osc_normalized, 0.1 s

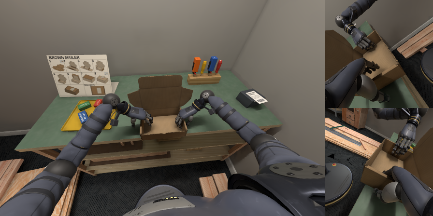R 442 -230 899, -24 8 -97, 11 99 6, 13, tips 17 41 123, 21 68 125, 4 70 125, -12 67 120, -28 68 109. L 488 22 933, 0 0 -100, 11 99 0, 80, tips 15 -4 126, 21 -98 127, 4 -100 126, -12 -98 122, -28 -98 105. Base. Head -13 49. Camera 128 -18 1474, 64 -15 -75, -23 -97 0

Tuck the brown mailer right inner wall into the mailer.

[0.000, 0.000, 0.000, 0.000, 0.000, 0.000, 0.21, -0.003, -0.047, 0.003, 0.000, 0.016, 0.000, 0.000, 0.017, 0.002, -0.003, 0.022, 0.003, 0.000, 0.021, 0.000, 0.000, 0.000, 0.000, 0.000, 0.000, 0.000, -0.59, 0.000, -0.009, 0.002, 0.000, 0.000, 0.000, 0.001, 0.009, -0.001, 0.000, 0.010, 0.000, 0.000, 0.000, 0.000, 0.000, 0.000, 0.000, 0.000, 0.000]
